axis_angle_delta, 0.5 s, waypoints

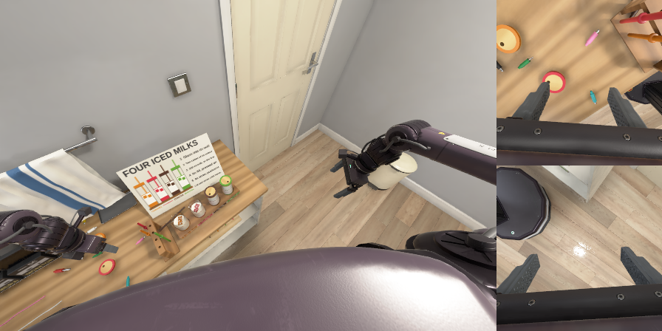R 386 -418 250, 9 25 -96, 94 -34 0, 110. L 319 490 166, 0 0 -100, -28 -96 0, 78. Base. Camera 125 -13 832, 57 -10 -82, -18 -98 0

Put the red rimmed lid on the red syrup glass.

right position: 0.0 0.0 0.0
left position: -3.4 7.4 -8.0; rotation: 0.04 0.00 -1.00 9.6; gripper: 7.5
base: 0.0 0.0 0.0
